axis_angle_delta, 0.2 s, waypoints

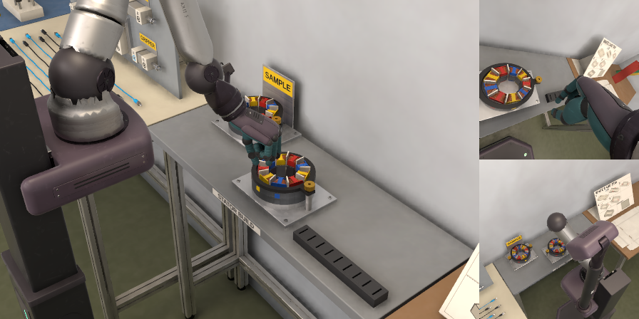R 377 -121 1038, 0 -1 -100, 71 -70 0, 5, tips 15 32 125, 16 60 126, 6 44 74, -10 40 66, -21 39 60. Base. Camera -268 -969 1806, 46 67 -58, 81 -58 -2

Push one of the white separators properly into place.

position: -1.5 -0.5 0.6; rotation: 0.07 -0.06 1.00 4.5; gripper: 0.5; thumb: 0.0 0.0 0.0; index: 0.0 0.0 0.0; middle: 0.0 0.0 -0.1; ring: 0.0 0.0 -0.1; little: 0.0 0.0 0.0
base: 0.0 0.0 0.1
